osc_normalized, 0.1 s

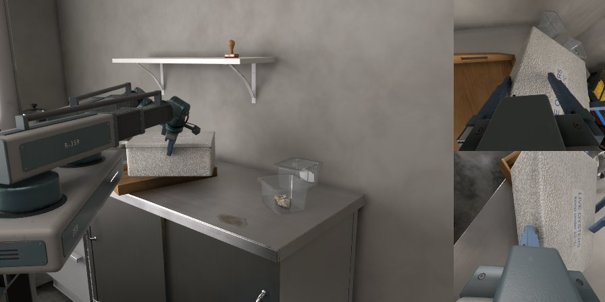R 271 572 181, -22 56 -80, 24 82 51, 0. L 294 786 214, 73 -19 -66, 22 -84 49, 80. Camera 423 -972 563, 5 97 -24, 100 -5 -2

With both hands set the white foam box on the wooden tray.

[-0.013, 0.087, -0.001, 0.002, -0.001, 0.098, 0.99, -0.086, 0.087, 0.000, -0.005, -0.003, 0.092, -1.00]
